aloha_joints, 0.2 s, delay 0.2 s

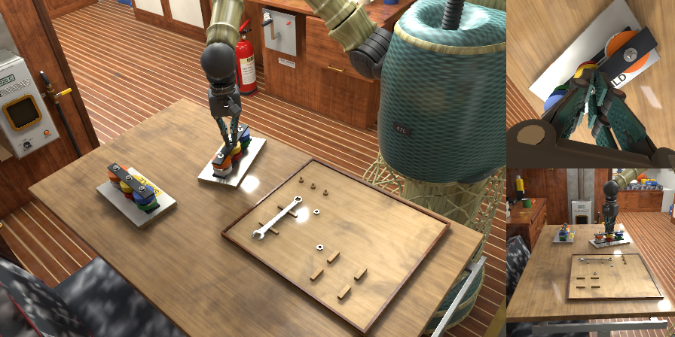R joints 156 38 25 119 -51 -63 162, 616 -264 942, 0 0 -100, 86 -50 0, 6. Torso joints 456. Camera 1128 587 1653, -43 -63 -64, -78 62 -9
[2.726, 0.667, 0.435, 2.074, -0.883, -1.098, 2.824, 0.05, 0.456]

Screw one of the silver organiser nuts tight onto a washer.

[2.713, 0.692, 0.465, 2.069, -0.903, -1.125, 2.679, 0.16, 0.455]
